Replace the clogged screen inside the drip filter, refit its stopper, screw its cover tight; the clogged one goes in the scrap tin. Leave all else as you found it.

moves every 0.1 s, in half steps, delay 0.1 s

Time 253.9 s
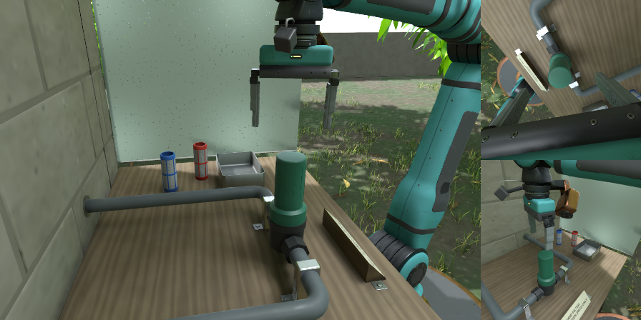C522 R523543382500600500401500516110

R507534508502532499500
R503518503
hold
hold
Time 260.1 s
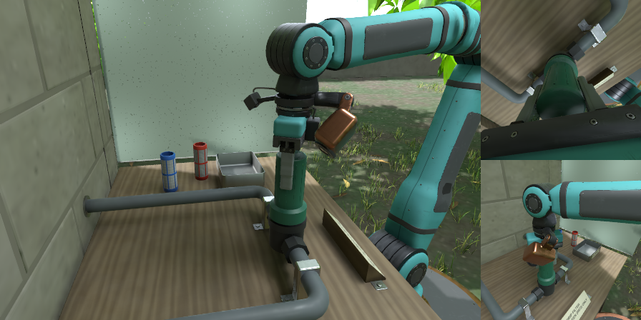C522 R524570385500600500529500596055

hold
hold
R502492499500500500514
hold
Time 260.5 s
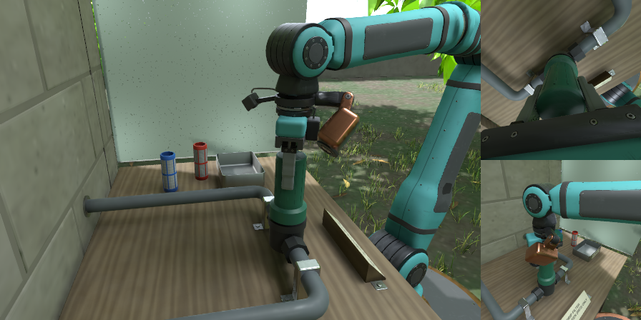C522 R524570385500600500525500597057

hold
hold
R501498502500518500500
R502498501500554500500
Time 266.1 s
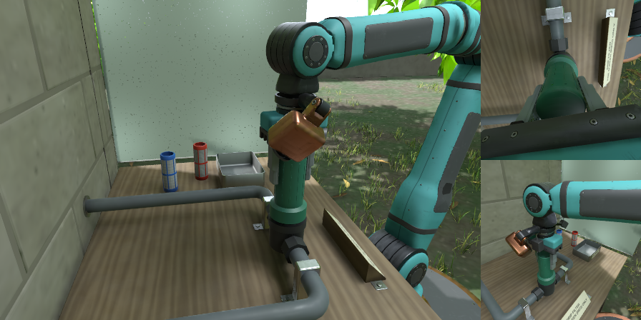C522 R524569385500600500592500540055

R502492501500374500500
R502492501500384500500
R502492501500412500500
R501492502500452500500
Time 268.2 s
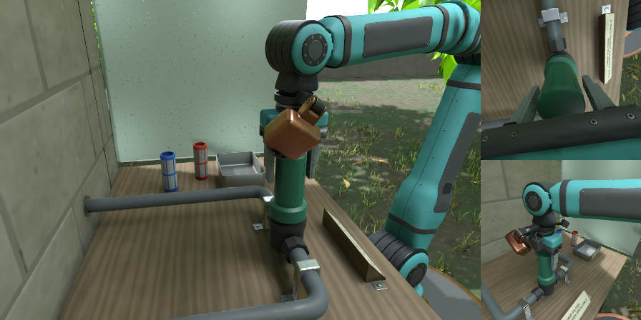C522 R524569385500600500599500512069

R502498499501630502500
R502500501500630500500
R502498501500632500500
R501500502500632500500
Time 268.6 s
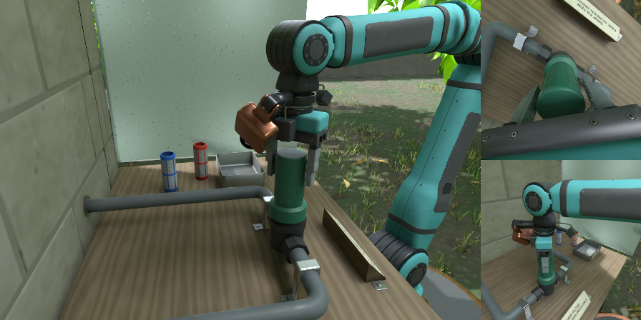C522 R524569385500600500576500435069

R502498499500632500500
R502498501500630500500
R502498499500632500500
R502500499500632500500
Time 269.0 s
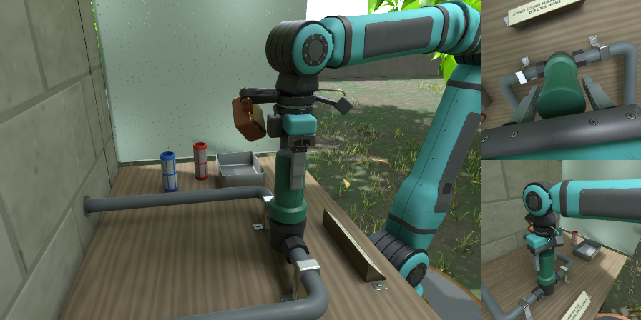C522 R524569385500600500502500400069

R502500499502632499500
R502498501502630499500
R501498502500630500500
R502498501500632500500
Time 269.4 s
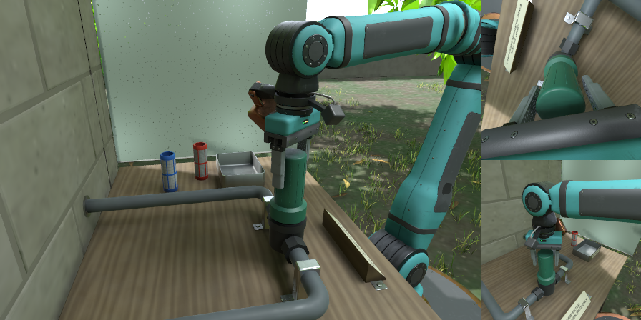C522 R524569385500600500428500431069

R502498501500632500500
R502500501500626500500
R500500500500616500500
R502498501500588500500
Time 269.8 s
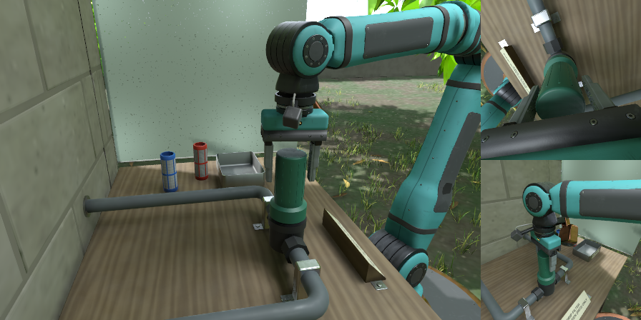C522 R524569385500600500400500506069

R502498501500548500500
R502498501
R502498499500502500500
R502498499500500500460
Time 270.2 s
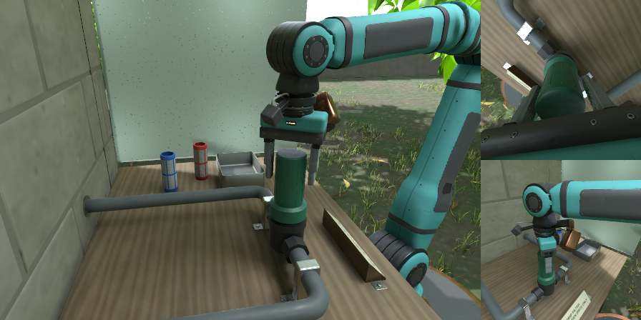C522 R524569385500600500406500535069

R502498501500500500460
R502498501500500500460
R502498501500500500490
R502498501500480500490
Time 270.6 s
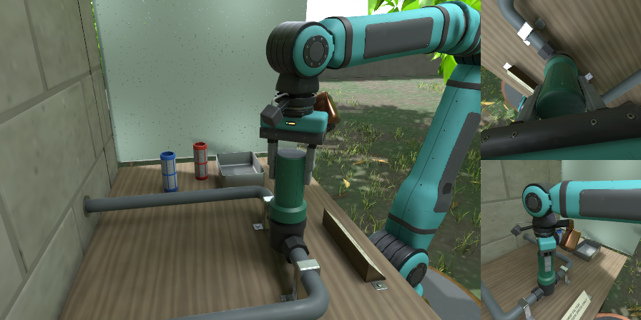C522 R524569384500600500406500535055

R502498501500446500490
R502496501500410500500
R502496501500386500500
R502496501500374500500
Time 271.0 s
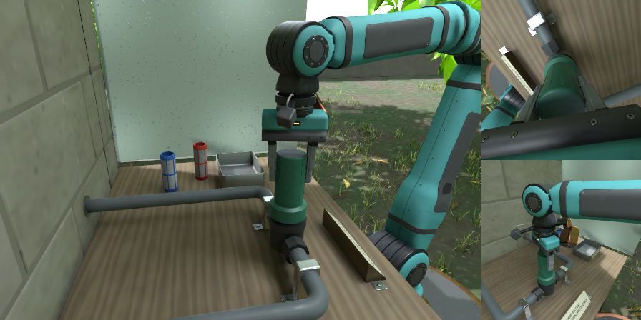C522 R524569384500600500400500498055

R501496502500370500500
R501496502500370500500
R501496502500370500500
R501496502500368500500
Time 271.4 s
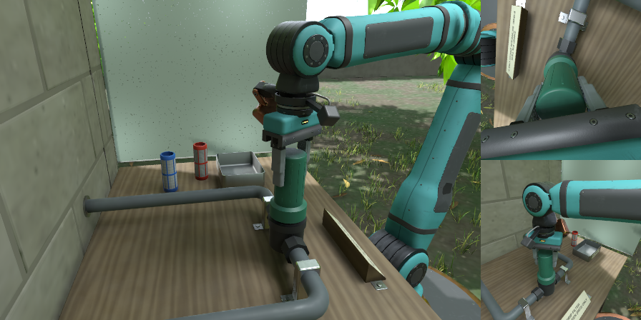C522 R524569384500600500433500426055

R501494502500368500500
R501494502500368500500
R501494502500368500500
R501494502500368500500
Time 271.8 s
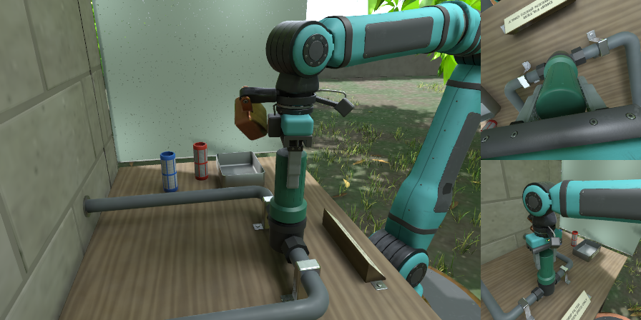C522 R524569385500600500510500401055

R501494502500370500500
R501494502500370500500
R501494502500368500500
R501492502500368500500
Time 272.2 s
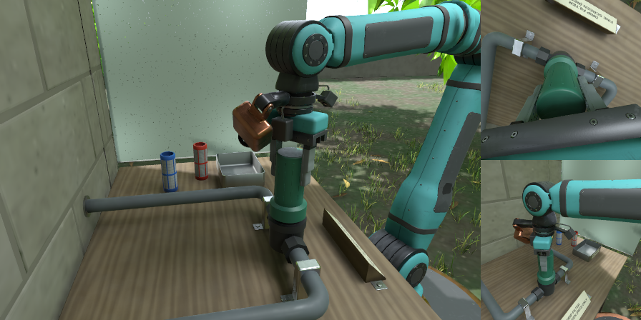C522 R524569385500600500580500440055

R501492502500368500500
R502492501500368500500
R502492501500368500500
R502492501500370500500
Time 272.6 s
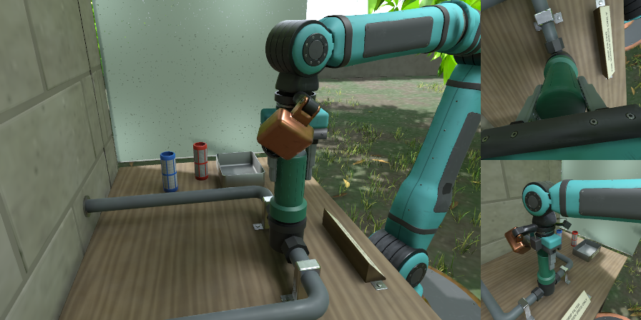C522 R524569385500600500598500520055

R502492501500370500500
R502492501500374500500
R502492501500384500500
R502492501500412500500
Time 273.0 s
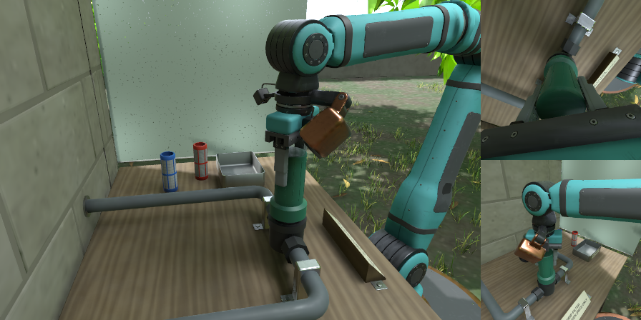C522 R524569385500600500553500585055

R502492501500450500500
hold
hold
hold
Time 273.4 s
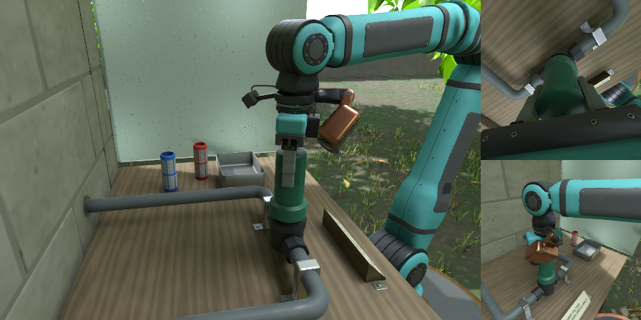C522 R524568385500600500525500597055

R502492501500502500514
hold
hold
R500498500500500500500
